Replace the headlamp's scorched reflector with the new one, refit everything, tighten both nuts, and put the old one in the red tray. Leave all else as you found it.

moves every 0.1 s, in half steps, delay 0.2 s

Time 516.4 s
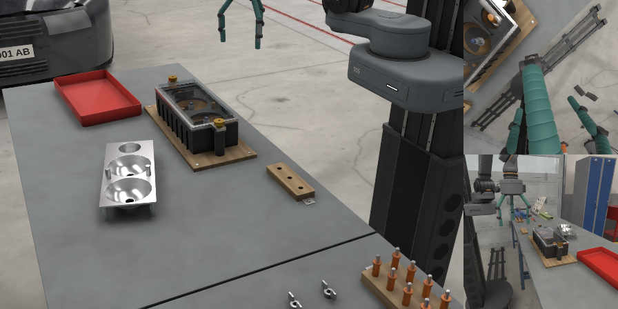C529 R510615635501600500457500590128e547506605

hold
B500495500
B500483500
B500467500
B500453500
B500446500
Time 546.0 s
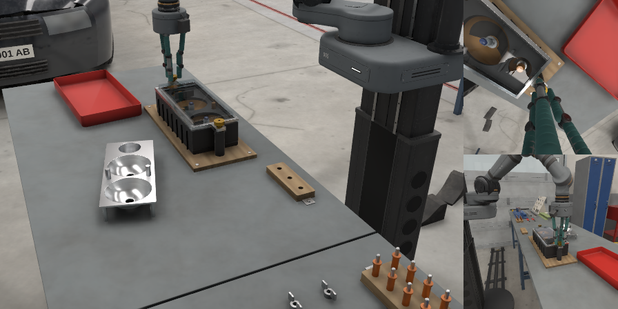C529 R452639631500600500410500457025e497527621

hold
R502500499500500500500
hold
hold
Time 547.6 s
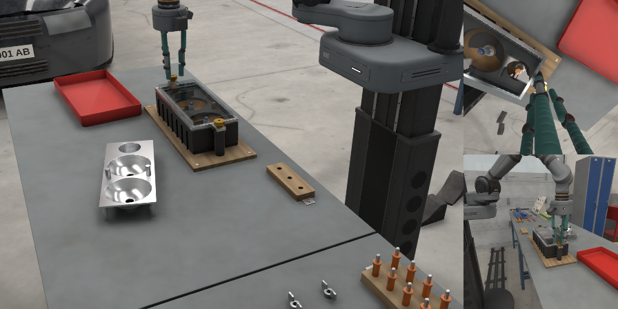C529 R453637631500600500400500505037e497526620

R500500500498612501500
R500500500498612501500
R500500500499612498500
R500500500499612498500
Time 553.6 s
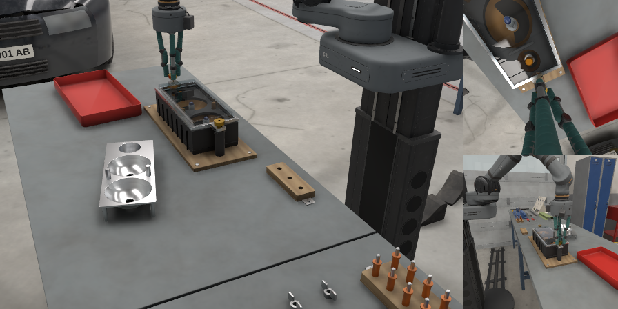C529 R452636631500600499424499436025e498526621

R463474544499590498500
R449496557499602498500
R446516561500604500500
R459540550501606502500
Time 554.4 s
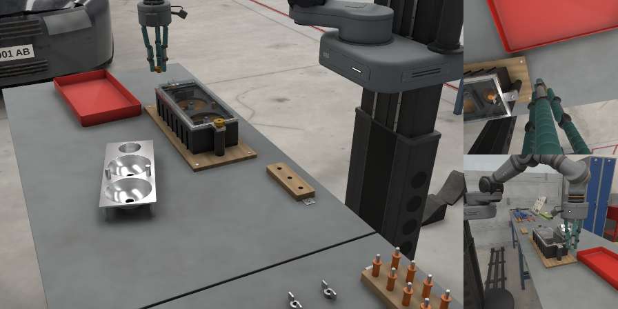C529 R439642647501600499425501566025e488543628

R499586498501584502500
R500564500501552502500
R501542502501522502500
R499518498
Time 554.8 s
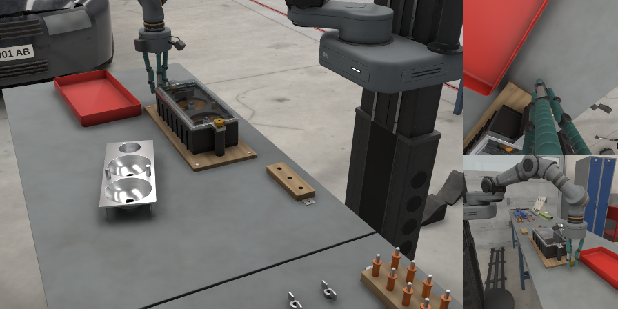C529 R439661647500600500475500597025e484554628

R499504498
hold
hold
R500502500500500500510
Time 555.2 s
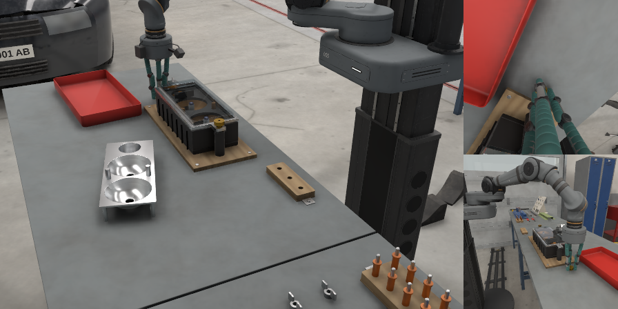C529 R439663647500600500478500597025e483555628

R500502500500500500509
hold
hold
hold
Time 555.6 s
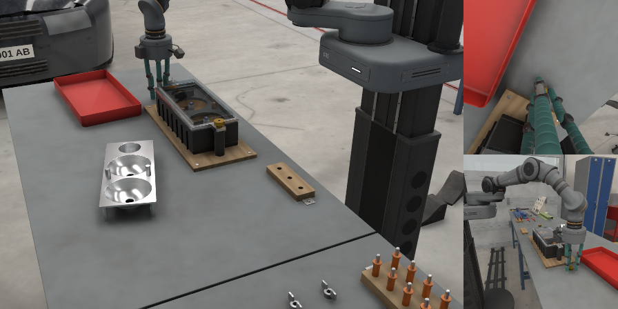C529 R439663647500600500478500597034e483556628

R500500500
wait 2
R500474500
R500446500500504500500
R500420500500522500500e515448501
R503406497499542498500
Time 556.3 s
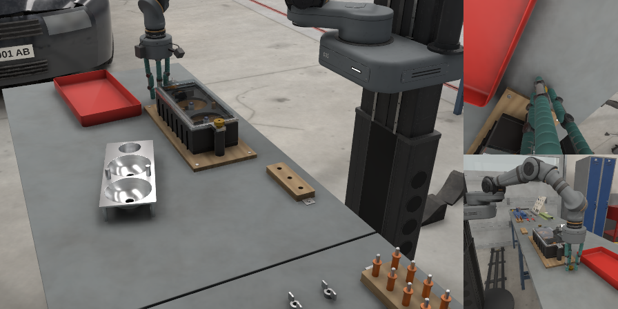C529 R438659647500600500478500598034e484551627

R508398493499556498500
R511400479500564500500
R526424450499566498500
R542454425497566499500
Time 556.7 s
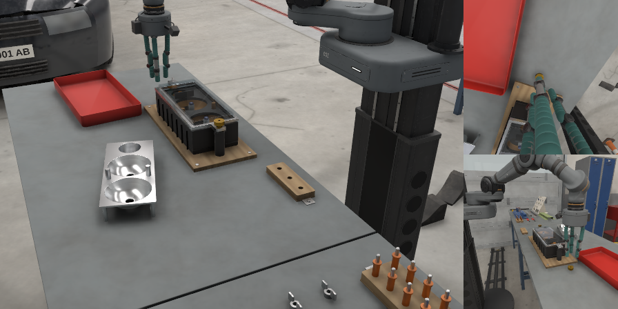C529 R439642646500600500505500600034e488541626

R554482403499564498500
R560496390499562498500
R560500386499562498500
R561500388499562498500
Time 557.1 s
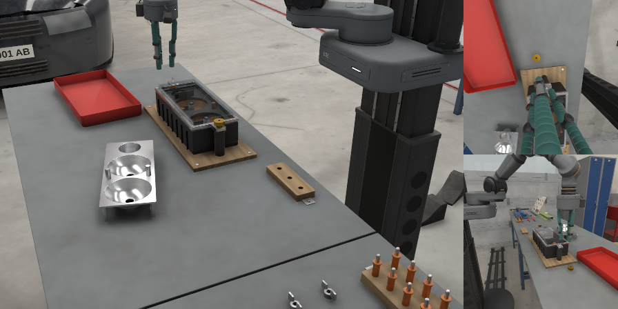C529 R447630632499600500551500586034e495525615

R563500387499562498500
R563502389497562497500
R563502387497562497500
R561500388499562498500
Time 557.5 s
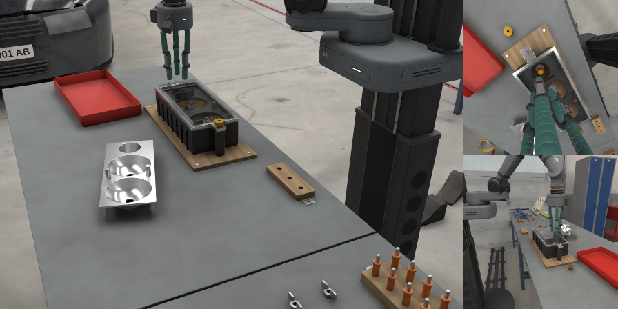C529 R462630604499600500587501549034e504513593

R561500388499562498500
R561500388499562498500
R561500388499562498500
R560500390499562498500
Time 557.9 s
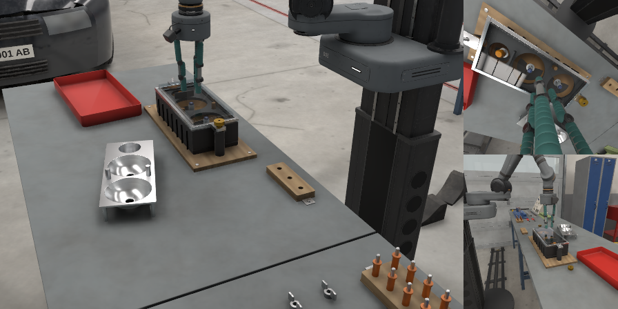C529 R475630579499600500600501504034e512509575

R557500400499558498500
R549502414497550499500
R533510441497542499500
R516516468499534498500
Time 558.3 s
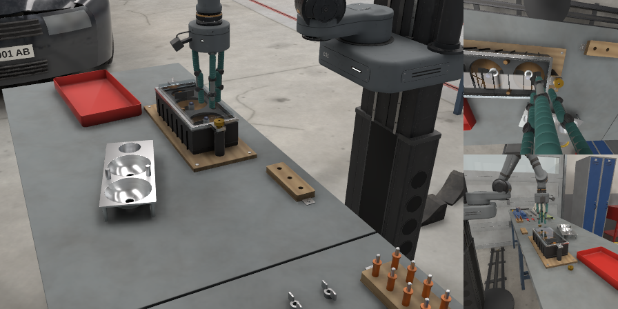C529 R488630557500600500592501462034e521507560

R506514487499522498500
hold
hold
hold
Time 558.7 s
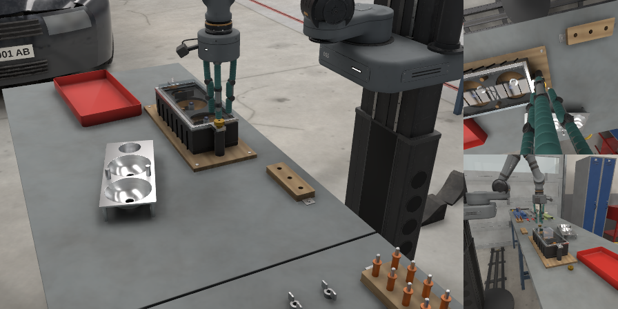C529 R491633550500600500582500443034e521508556

hold
hold
hold
R498514501
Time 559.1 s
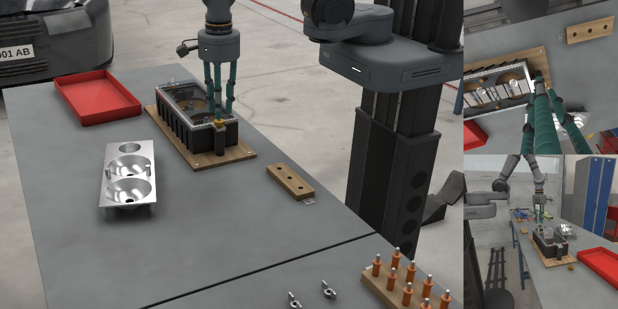C529 R491633550500600500582500443034e521508556

R496528500
R496530500
R497526499
R502514499
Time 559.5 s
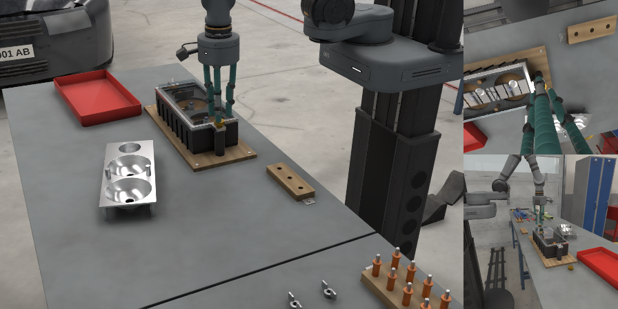C529 R491637550500600500582500443034e516511555

hold
hold
R500500500500500500482
hold
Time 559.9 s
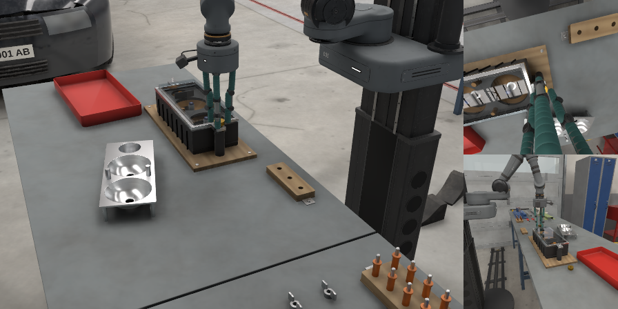C529 R491639550500600500582500443034e515512555

hold
hold
hold
hold
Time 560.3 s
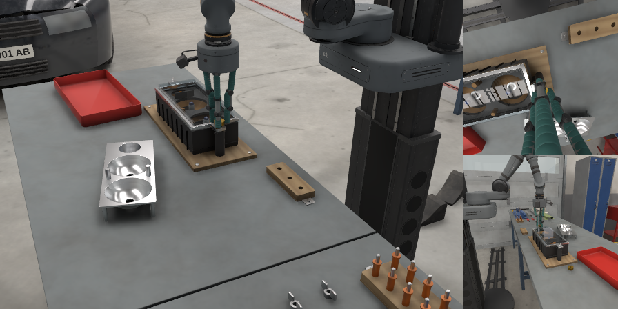C529 R491639550500600500582500443026e515512555

hold
hold
hold
hold
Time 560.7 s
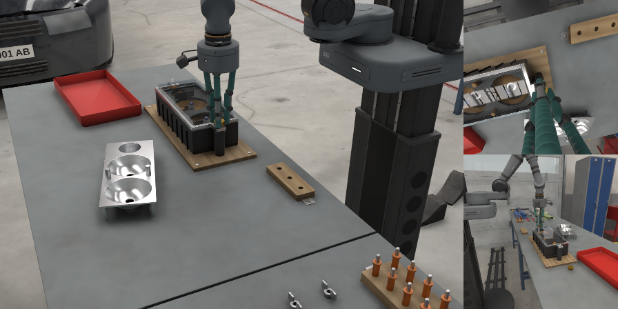C529 R491639550500600500582500443025e515512555

R497500499501454502500
R497500499501406502500
R497500499501388502500
R497500499501388502500
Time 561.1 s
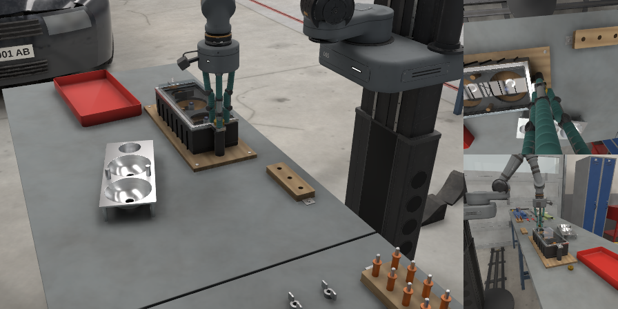C529 R491639550500600500596500473025e514512555

R497500499501388502500
R499500498501388502500
R499500498501388502500
R499500498500388500500
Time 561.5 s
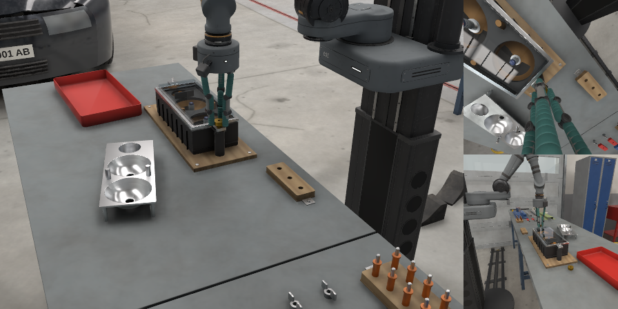C529 R491639550500600500584500554025e513511557

R499500498500388500500
R501500497501388502500
R501500497501388502500
R502500499501388502500
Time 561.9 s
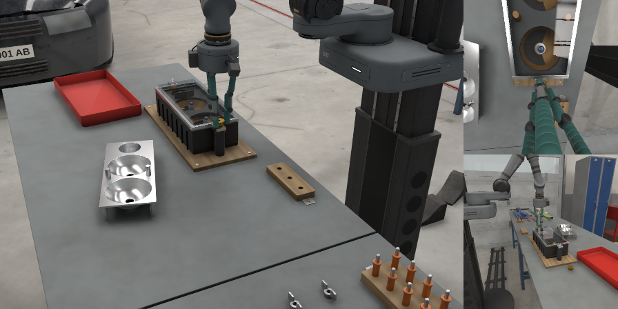C529 R491639550500600500516500599025e512511558

R502500499501390502500
R502500499501390502500
R502500499502388499500
R502500499502388499500
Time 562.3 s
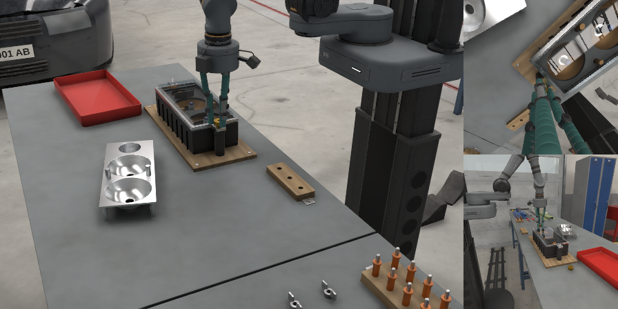C529 R490639550500600500437500578025e512511560

R502500499501388502500
R502500499501388502500
R502500499501388502500
R502500499501388502500
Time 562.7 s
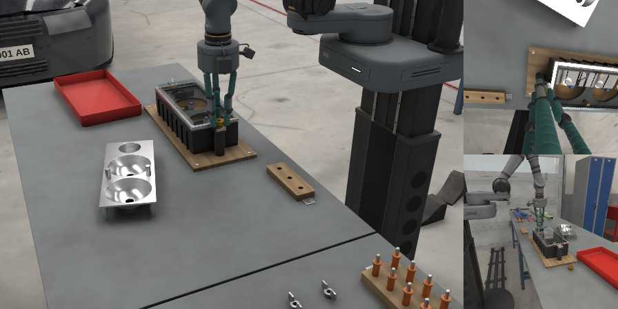C529 R490639550500600500400500505025e512511562

R502500499503390501500
R502500499503390501500
R502500499501388502500
R502500499501388502500
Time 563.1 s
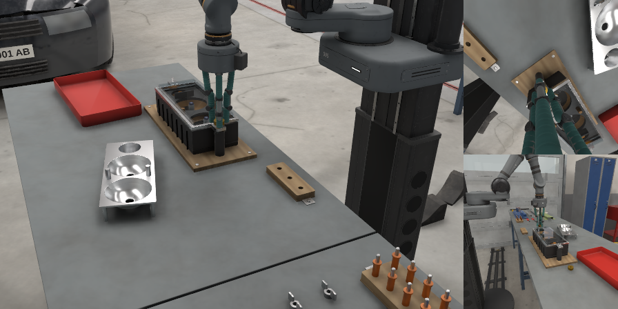C529 R491639550500600500429500430025e512512564

R502500499501388502500
R502500499501396502500
R502500499501434502500
R502500499501476502500
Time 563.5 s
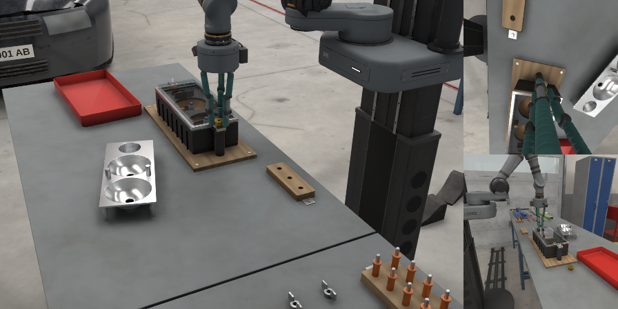C529 R491639550500600500503500400025e512513566

hold
hold
R502500499500502500510
R502500499500502500505
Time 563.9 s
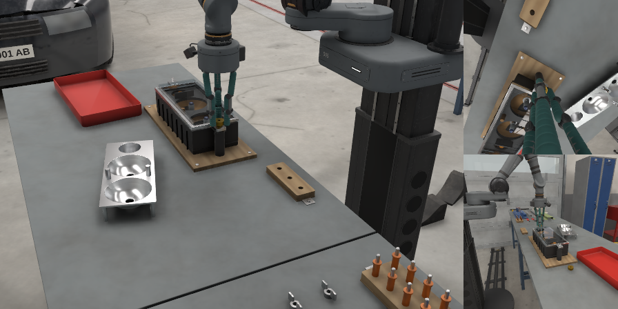C529 R491639550500600500514500401025e512513566

hold
hold
R498494501500508500500
R498484501500522500500
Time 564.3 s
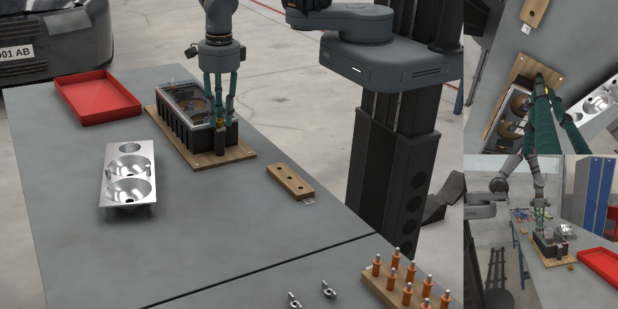C529 R491639550500600500513500401030e512513566

R498484501500550500504
R501492502500584500500
R500498500500606500505
R497500499500612500500
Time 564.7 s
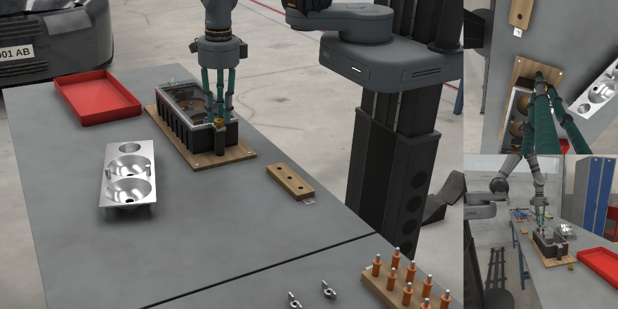C529 R491637550500600500476500403034e514511567

R500502500500612500500
R500500500500612500500
R500500500500612500500
R500500500499612498500
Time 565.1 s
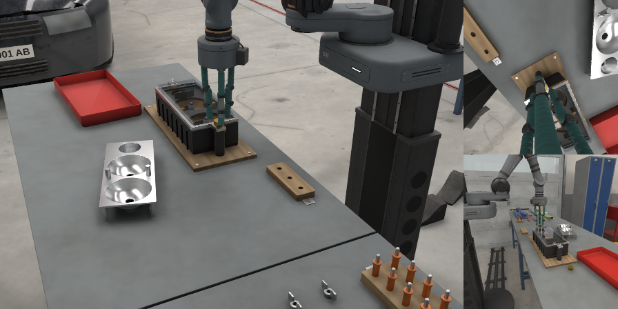C529 R491637550500600500412500453037e514510565

R500500500498612501500
R500500500500612500500
R500500500500610500500
R498500501500612500500
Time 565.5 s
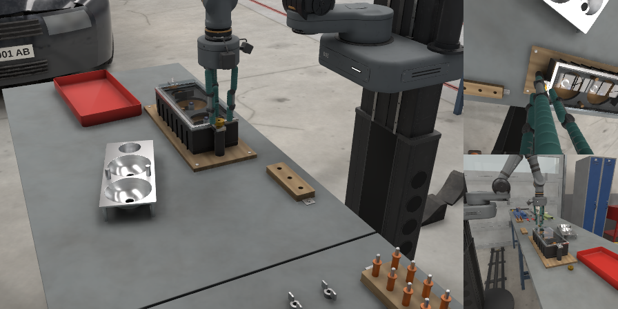C529 R491637550500600500406500535037e514510563

R500500500500612500500
R500500500500612500500
R500500500498612501500
R500500500498612501500
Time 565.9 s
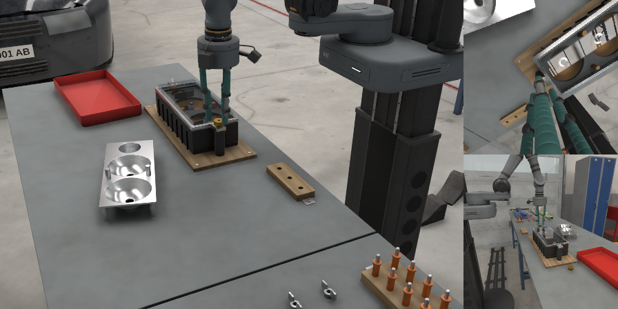C529 R491637550500600500464500593037e514509561

R501500502500612500500
R500500500499610498500
R500500500500612500500
R500500500500612500500
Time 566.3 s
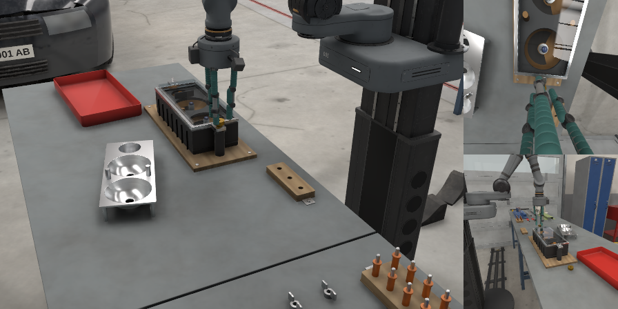C529 R491637550500600500545500589037e515509559

R500500500500612500500
R500500500500612500500
R500502500500610500500
R498508501500610500500
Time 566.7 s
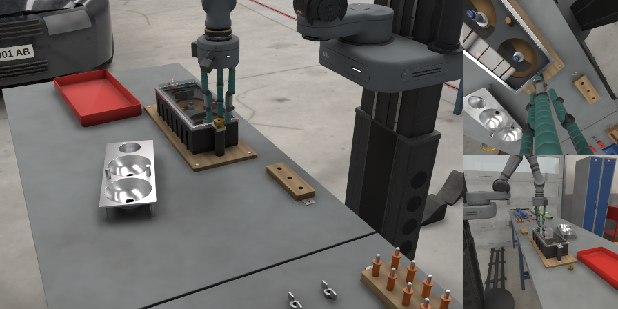C529 R491637550500600500597500525037e516510557

R498510501500596500500
R500512500500566500500
R500508500500536500480
R500504500
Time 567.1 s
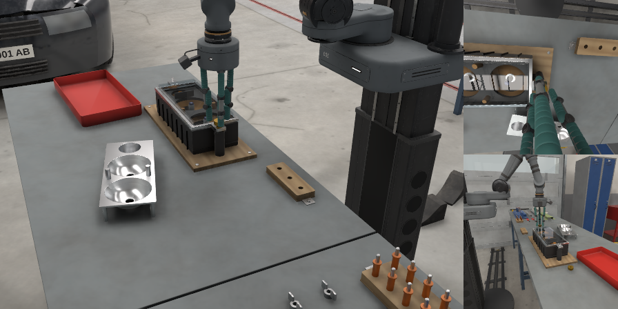C529 R491639550500600500591500458037e515511555

hold
hold
hold
hold
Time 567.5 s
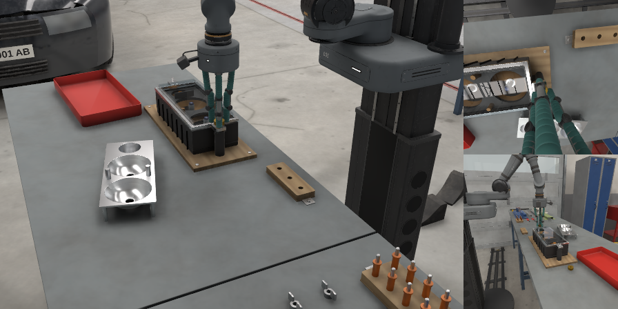C529 R491639550500600500588500453026e515512555

hold
hold
R501500502500474500500
R501500502500428500500
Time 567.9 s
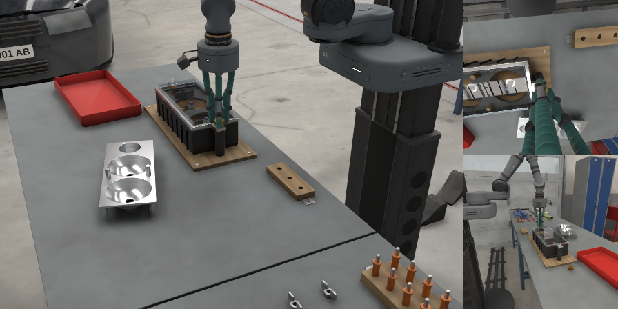C529 R491639550500600500589500453025e515512555

R501500502503394501500
R501500502503382501500
R501500502500380500500
R501500502500380500500
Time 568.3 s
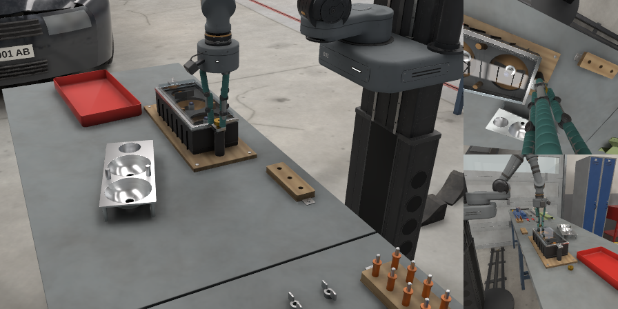C529 R491639550500600500600500508025e514511556

R501500502503380501500
R501500502503380501500
R501500502501380502500
R501500502500380500500
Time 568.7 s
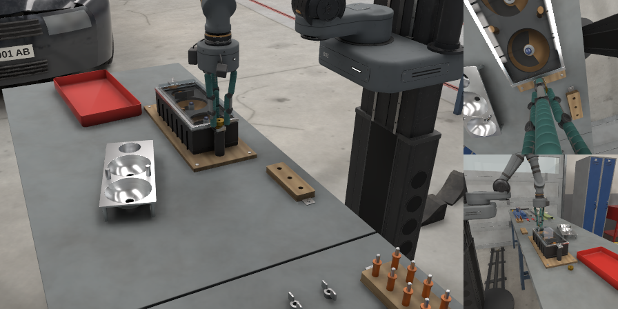C529 R491639550500600500547500588025e513511558

R501500502503380501500
R501500502503380501500
R501500502501380502500
R501500502501380502500
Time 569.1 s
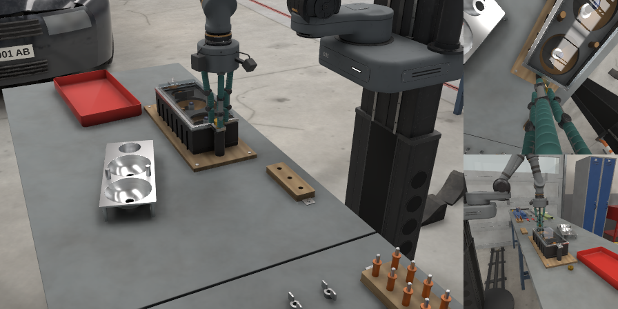C529 R491639550500600500461500592025e512511560

R501500502503380501500
R501500502503380501500
R501500502501382502500
R501500502501382502500
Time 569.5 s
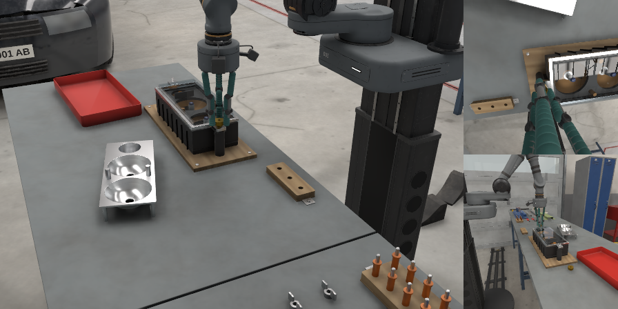C529 R491639550500600500404500527025e512511562

R500500500501382502500
R500500500503382501500
R500500500501380502500
R500500500501382502500
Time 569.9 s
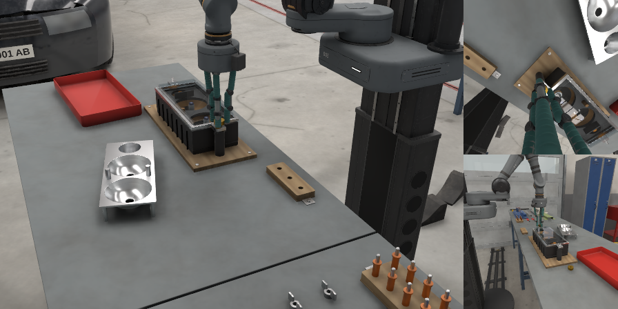C529 R491639550500600500418500442025e512512564

R500500500501382502500
R500500500501382502500
R502500499501408502500
R502500499501454502500
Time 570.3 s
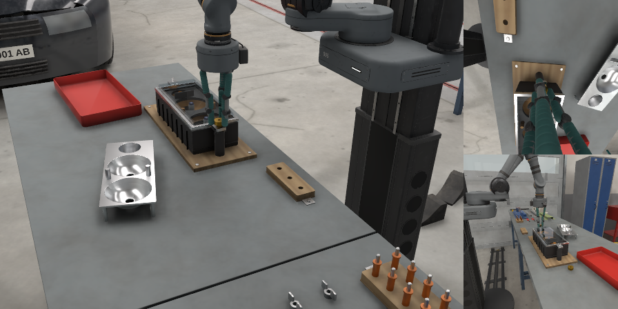C529 R491639551501600500493500400025e512512566

hold
hold
R502500499501500502510
R502500499501502502505
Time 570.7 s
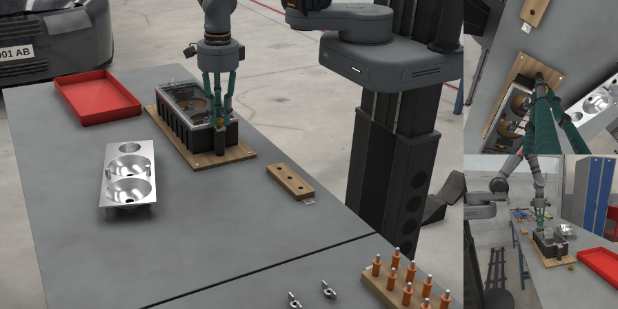C529 R490639551500600500514500401025e512513566

R502500499500502500500
hold
hold
hold
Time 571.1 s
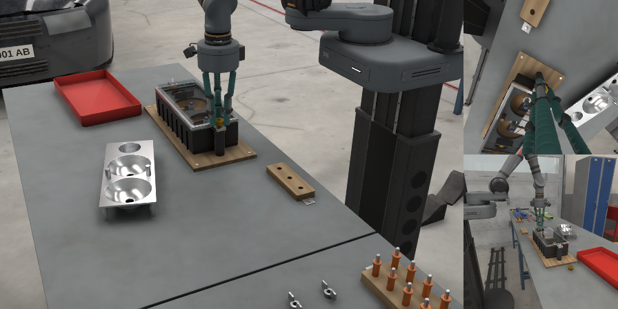C529 R490639551500600500514500401025e512513566

hold
hold
R498498501500504500500
R498490501500516500500
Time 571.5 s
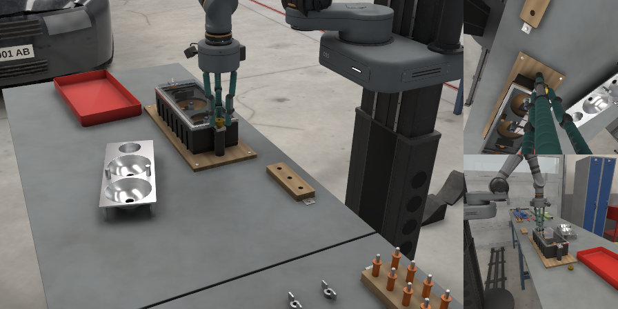C529 R491639550500600500513500401030e512513566

R498484501498534501503
R500488500498566501500
R500496500500596500506
R500500500502610499500
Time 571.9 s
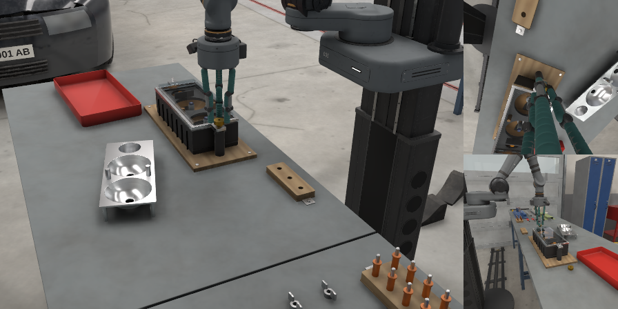C529 R491637551500600499485499401033e514511567

R500502500499612498500
R500500500500612500500
R500500500500612500500
R500500500500612500500
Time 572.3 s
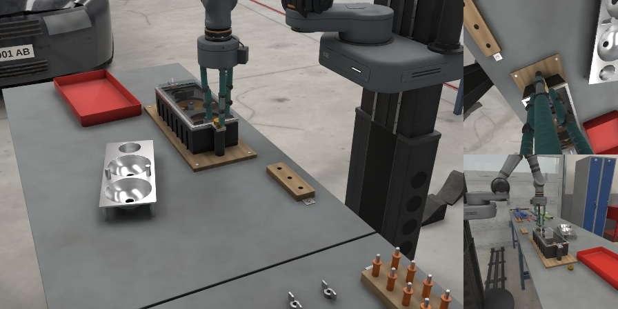C529 R490637551500600500417500444037e514510565

R500500500500612500500
R500500500500612500500
R500500500498612501500
R500500500498612501500
